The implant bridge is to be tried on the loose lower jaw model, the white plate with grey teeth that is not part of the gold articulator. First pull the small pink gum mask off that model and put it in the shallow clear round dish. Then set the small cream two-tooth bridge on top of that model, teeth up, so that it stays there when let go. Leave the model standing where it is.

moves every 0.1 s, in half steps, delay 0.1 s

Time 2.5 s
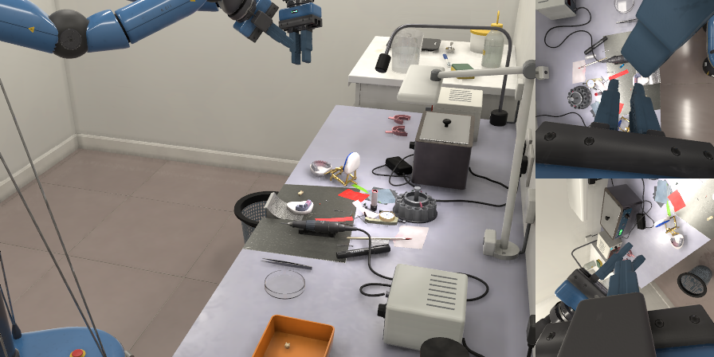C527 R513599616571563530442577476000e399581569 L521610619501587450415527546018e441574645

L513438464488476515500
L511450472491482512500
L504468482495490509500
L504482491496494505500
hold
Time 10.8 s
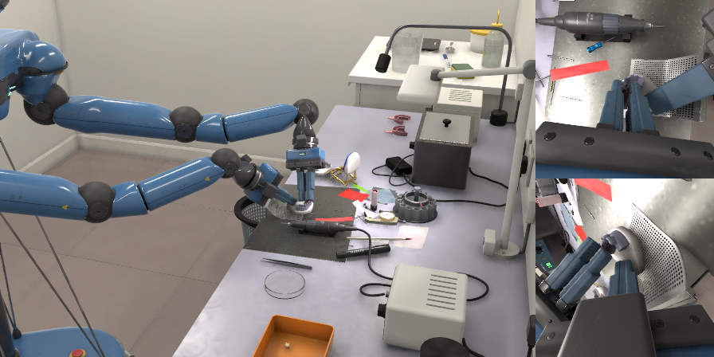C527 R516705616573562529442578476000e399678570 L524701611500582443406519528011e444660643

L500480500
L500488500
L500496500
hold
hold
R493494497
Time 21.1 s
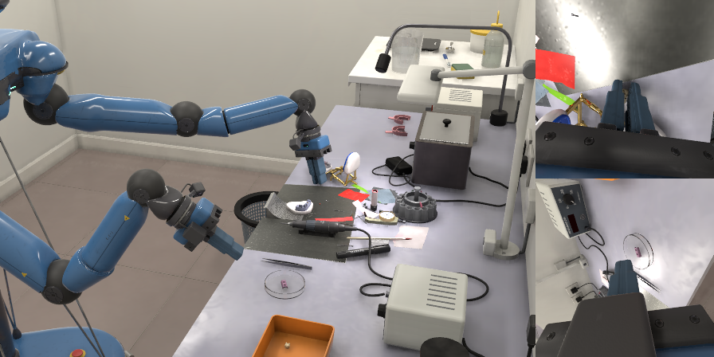C527 R485683521578563492438578506000e387706531 L536708649522596481427529562009e444659651

hold
hold
hold
L499486497
L498474495500502500500
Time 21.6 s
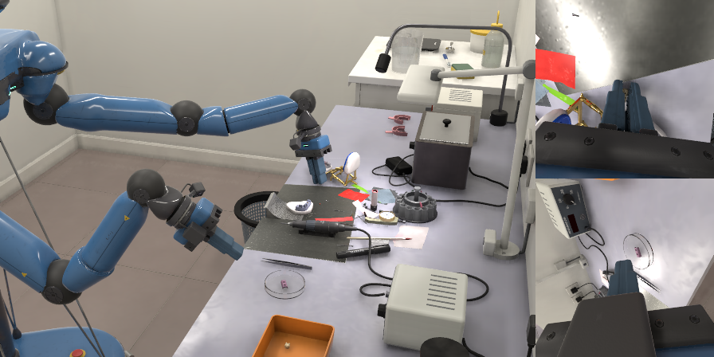C527 R485683521578563492438578506000e387706531 L536708649522596481427529562008e444659651

L497476492503514499500
L495484490503526497500
L497486486505532498500
L496484483505534498500
L492484482506536496500
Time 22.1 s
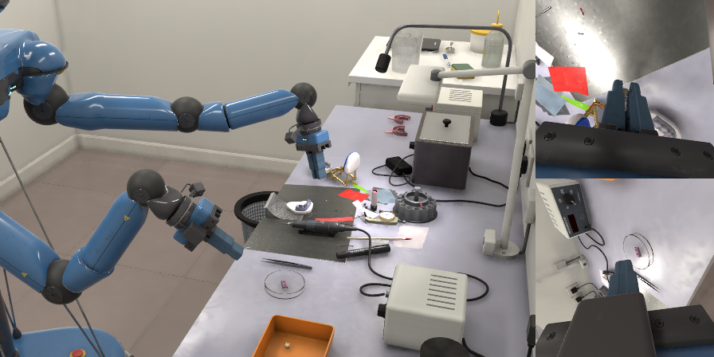C527 R485683521578563492438578506000e387706531 L535702646520596479444528578008e445655650

L492486482506536496500
L493488480505536498500
L493488480505536498500
L491488478506536496500
L491490478506534496500
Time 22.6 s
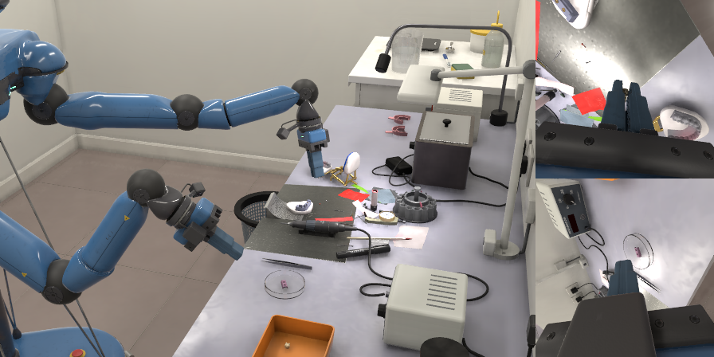C527 R485683521578563492438578506000e387706531 L534699641516596478472525593008e445653648

L493494480505534498500
L494494483505536498500
L493496485506536496500
L494496487506536496500
L494498487505536498500
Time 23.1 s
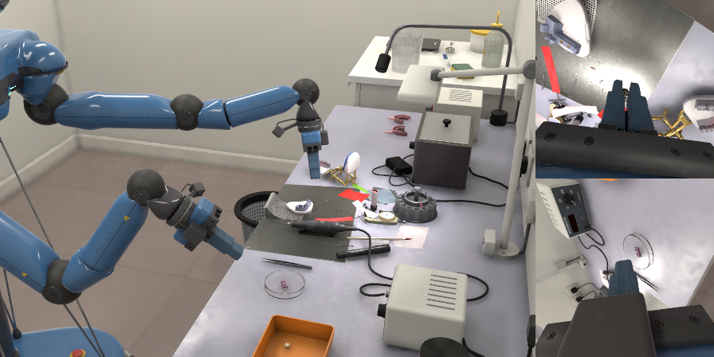C527 R485683521578563492438578506000e387706531 L532698636512597479507520598008e445652645

L493496485506536496500
L493498485506536496500
L495500485507536498500
L493498485508536497500
L493496485506534496500
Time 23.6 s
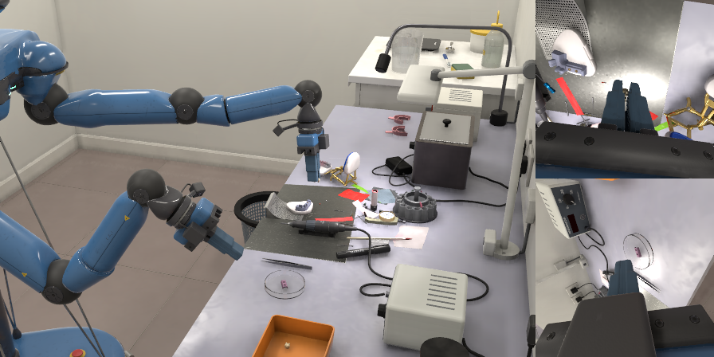C527 R485683521578563492438578506000e387706531 L530697632508598482544513589008e446648642

L494502483505534498500
L494498483506536496500
L493500485506536496500
L495500485505536498500
L495498485505536498500
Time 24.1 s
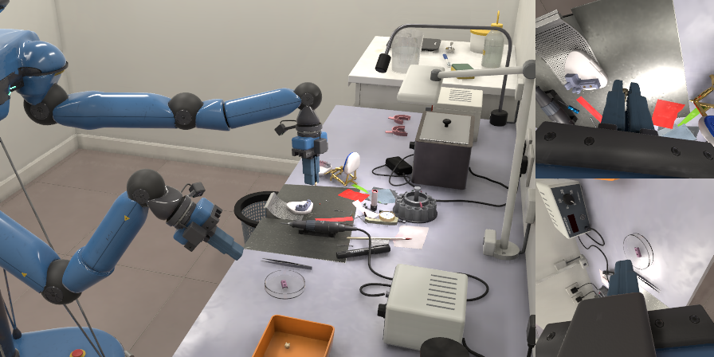C527 R485683521578563492438578506000e387706531 L528698627505599485572507569008e446647638

L493498485506536496500
L494500487506534496500
L496500488506534496500
L494498487506536496500
L495498485505536498500
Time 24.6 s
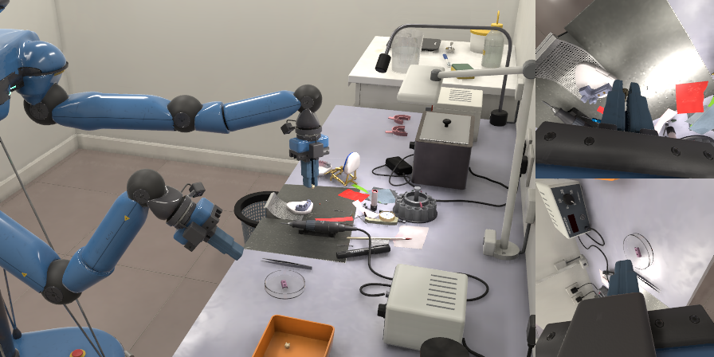C527 R485683521578563492438578506000e387706531 L527698624504599488590501544008e446650636

L494498483505536498500
L493496480506536496500
L493498478506536496500
L493496480505536498500
L494494483506536496500
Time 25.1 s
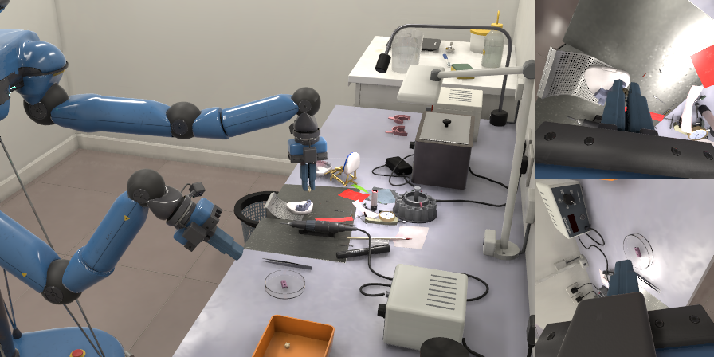C527 R485683521578563492438578506000e387706531 L525697618504600492599497510008e445653632

L494494483506534496500
L494496483505534498500
L496494483506536496500
L495494485506534496500
L495496485505530498500
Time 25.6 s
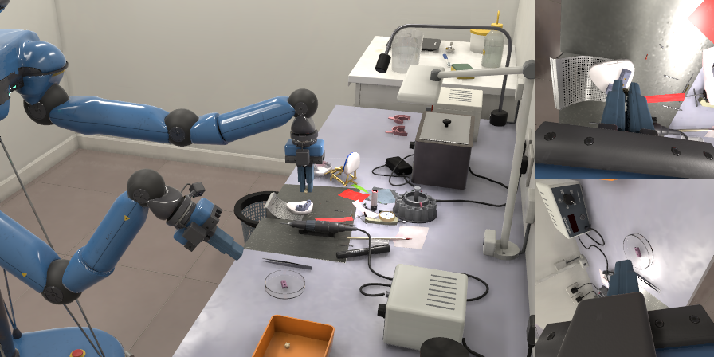C527 R485683521578563492438578506000e387706531 L524696614506600496597493475008e444656628

L498498489504522500500
L498498495503512499500
L498498499
L500500500500502500500
hold
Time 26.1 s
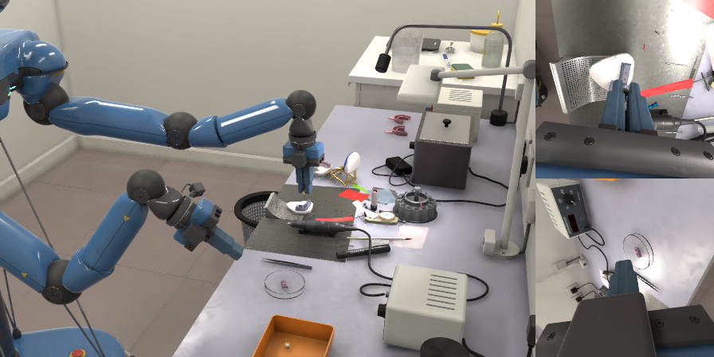C527 R485683521578563492438578506000e387706531 L523695612506600498592493462008e444657626

hold
L500508504500498500500
L503518508
L507528511499498502500
L507532511499498502500
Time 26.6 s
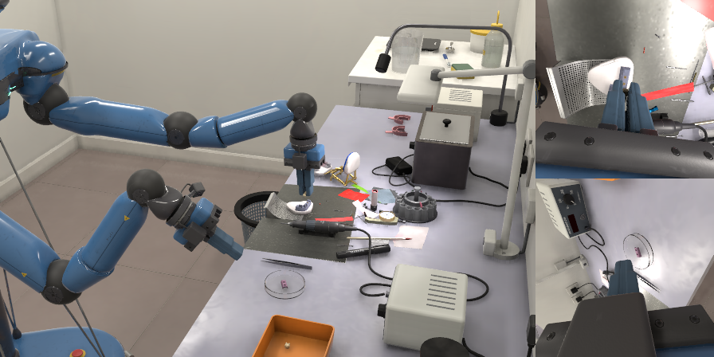C527 R485683521578563492438578506000e387706531 L524698613506600498592494462008e444657626

L502524505
L500514500
L500508500
L500508500
hold
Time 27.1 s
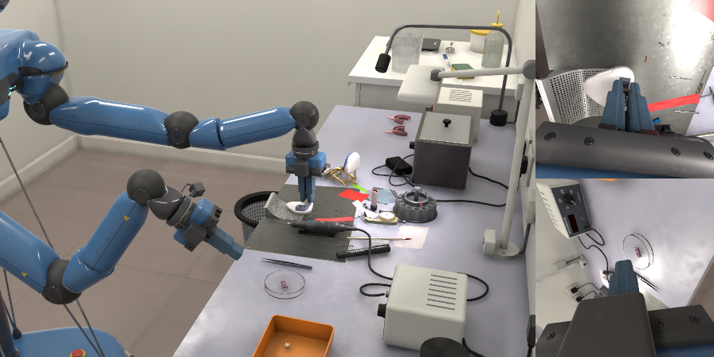C527 R485683521578563492438578506000e387706531 L525703614505600498593494463009e444657627

hold
L500502500500500500508
hold
hold
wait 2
L500500500
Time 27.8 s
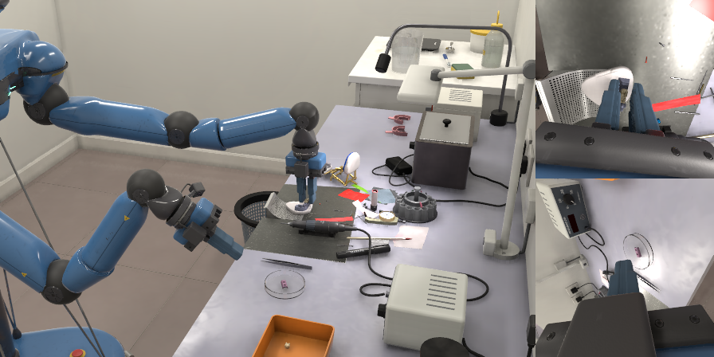C527 R485683521578563492438578506000e387706531 L525704614505600498593494463017e444657627

hold
hold
L500496500
L498488499
L498476499
L497460501
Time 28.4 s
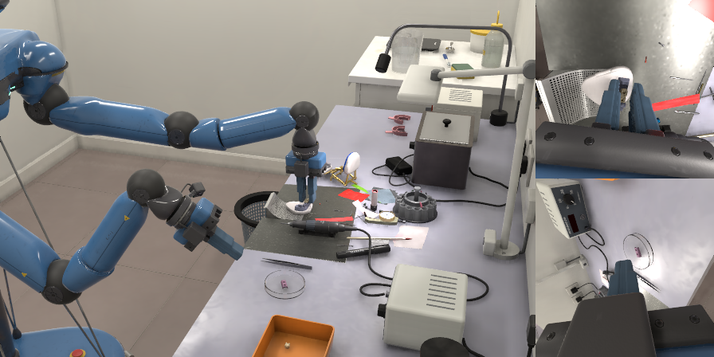C527 R485683521578563492438578506000e387706531 L525702614505600498593494463017e444657627

L497446501
L498436499
L498434499
L500448500
L499468502
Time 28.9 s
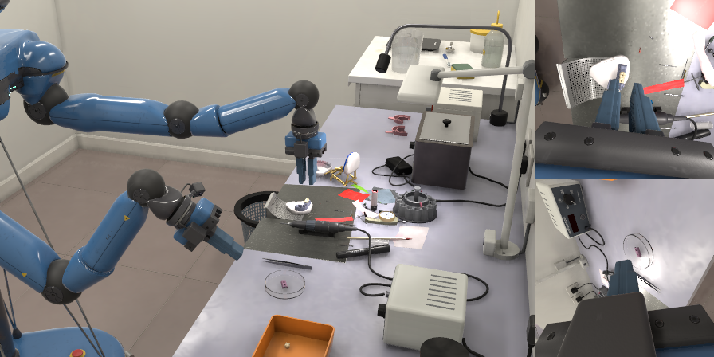C527 R485683521578563492438578506000e387706531 L525688614506600498593494463017e445649627

L499484502
hold
hold
hold
hold
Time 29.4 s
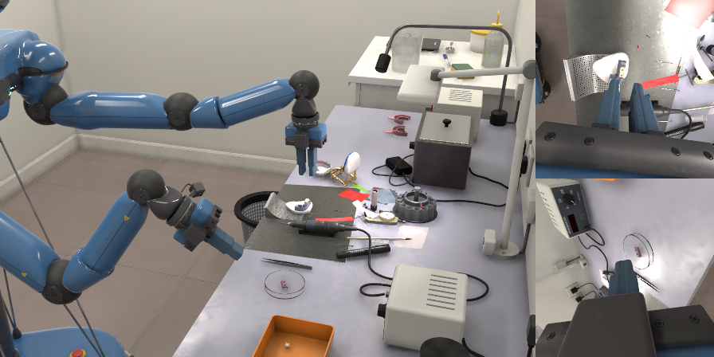C527 R485683521578563492438578506000e387706531 L525684614505600498593494463017e445645627

hold
hold
hold
hold
hold
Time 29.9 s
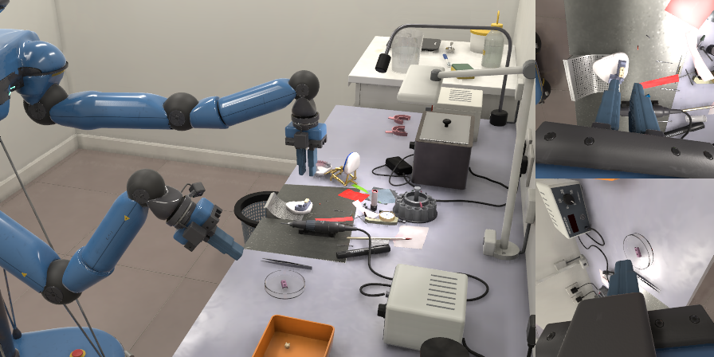C527 R485683521578563492438578506000e387706531 L525684614505600498593494463017e445645627

done
